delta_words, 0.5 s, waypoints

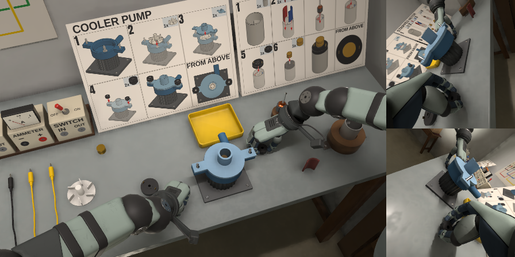R 184 842 508, 1 100 0, -100 1 -9, 21, tips 12 22 104, 18 54 105, 3 57 105, -10 51 102. L -32 846 347, 0 100 0, -35 0 -94, 20, tips 13 -23 104, 18 -55 105, 3 -57 105, -10 -51 102. Base. Camera 863, 0 83 56, 100 0 0

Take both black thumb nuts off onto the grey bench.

R up 1 open 5t500496500i500504500m500504500r500505500 L away 1 tipaway 0 open 6t500505500i500495500m500495500r500495500
